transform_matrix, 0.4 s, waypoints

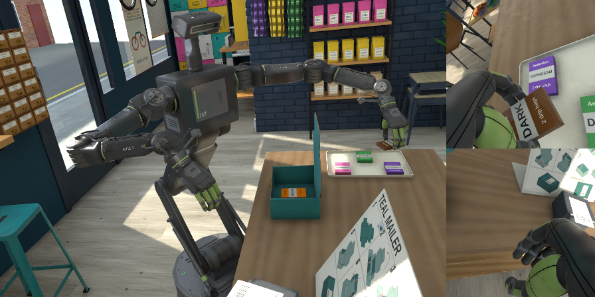R 455 -290 957, -3 21 -98, 99 10 -1, 26, tips 15 27 125, 21 67 126, 4 67 126, -12 67 121, -27 70 109. L 581 506 895, -1 1 -100, -88 47 1, 54, tips 15 -13 124, 24 -81 125, 7 -81 125, -10 -41 57, -21 -41 52. Base. Camera 1247 -779 1523, -75 53 -40, 61 78 -12
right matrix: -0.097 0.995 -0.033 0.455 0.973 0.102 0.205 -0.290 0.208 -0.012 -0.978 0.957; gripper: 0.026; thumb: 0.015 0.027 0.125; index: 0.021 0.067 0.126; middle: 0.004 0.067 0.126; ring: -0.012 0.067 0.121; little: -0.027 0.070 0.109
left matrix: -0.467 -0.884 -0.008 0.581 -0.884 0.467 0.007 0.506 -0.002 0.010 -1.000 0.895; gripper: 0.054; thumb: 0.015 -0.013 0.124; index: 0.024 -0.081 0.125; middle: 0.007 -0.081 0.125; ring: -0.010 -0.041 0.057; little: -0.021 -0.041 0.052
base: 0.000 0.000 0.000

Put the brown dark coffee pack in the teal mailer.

right matrix: -0.097 0.995 -0.033 0.455 0.973 0.102 0.205 -0.290 0.207 -0.012 -0.978 0.957; ring: -0.012 0.069 0.121
left matrix: -0.467 -0.884 -0.008 0.582 -0.884 0.467 0.006 0.504 -0.002 0.010 -1.000 0.896; gripper: 0.039; thumb: 0.016 -0.021 0.124; index: 0.023 -0.077 0.124; middle: 0.006 -0.078 0.124; ring: -0.010 -0.042 0.056; little: -0.022 -0.042 0.051
